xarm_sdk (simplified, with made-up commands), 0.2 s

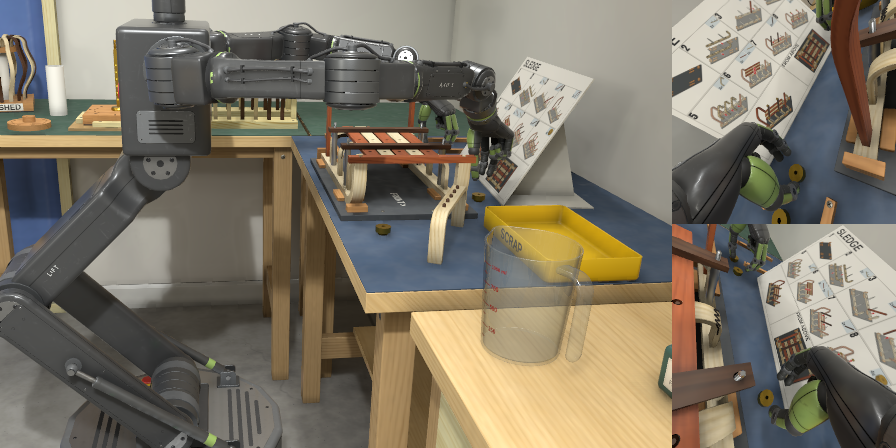R 651 -143 904, 1 -2 -100, 71 70 -1, 36, tips 15 22 124, 24 72 125, 6 73 125, -10 41 65, -21 39 60. L 665 218 887, 0 0 -100, -76 65 0, 36, tips 15 -21 124, 24 -72 125, 6 -73 126, -10 -40 65, -22 -39 58. Base. Camera 108 -1483 1264, 17 93 -33, 99 -17 4
right.set_servo_cartesian([651.2, -142.7, 904.0, -179.7, 1.4, 134.8])
right.set_gripper_position(316)
right.move_thumb(14.6, 21.7, 123.8)
right.move_index(23.6, 72.2, 125.1)
right.move_middle(6.2, 72.6, 125.4)
right.move_ring(-9.7, 41.1, 65.0)
right.move_little(-21.2, 39.0, 59.5)
left.set_servo_cartesian([664.8, 218.1, 886.8, 180.0, -0.3, -130.7])
left.set_gripper_position(321)
left.move_thumb(15.1, -21.2, 124.3)
left.move_index(23.8, -72.4, 125.2)
left.move_middle(6.5, -72.5, 125.5)
left.move_ring(-9.8, -40.2, 64.5)
left.move_little(-21.7, -39.0, 58.2)
base.move(0.0, 0.0, 0.0)

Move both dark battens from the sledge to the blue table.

right.set_servo_cartesian([650.7, -142.5, 903.9, -179.7, 1.5, 134.8])
right.move_thumb(14.7, 21.2, 123.9)
right.move_index(24.0, 72.5, 125.1)
right.move_middle(6.2, 73.1, 125.4)
right.move_ring(-9.7, 40.1, 65.5)
right.move_little(-21.0, 39.0, 59.2)
left.set_servo_cartesian([665.1, 218.3, 886.7, 180.0, -0.3, -130.7])
left.set_gripper_position(456)
left.move_thumb(15.1, -1.4, 125.4)
left.move_index(19.8, -93.9, 126.9)
left.move_middle(5.4, -50.2, 103.3)
left.move_ring(-9.8, -40.2, 64.6)
left.move_little(-21.1, -39.0, 58.8)
base.move(-0.1, -0.1, 0.0)
